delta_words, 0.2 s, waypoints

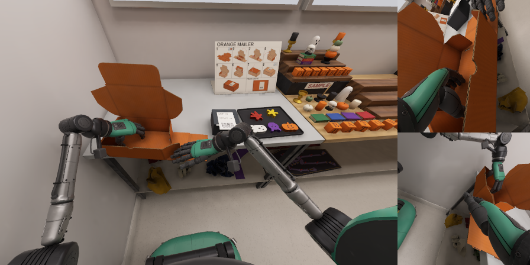R 9 474 256, -7 100 -3, -99 -7 12, 28, tips 56 104 74, 26 141 100, 5 153 102, -17 144 98, -39 123 85. L -280 461 367, -16 96 24, -80 2 -59, 66, tips 15 -6 125, 21 -87 125, 4 -87 126, -12 -88 122, -27 -90 109. Base. Head -9 40. Camera 1279, 2 74 67, 100 -2 0

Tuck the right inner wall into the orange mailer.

R left 12 up 14 away 51 tipnear 2 ccw 4 tipright 7 open 1i500503496m500500500r499500500l499500500 L down 13 tipnear 1 tipleft 1 open 1t503499501i502496501m500500500r500500500l499500500 B500500500
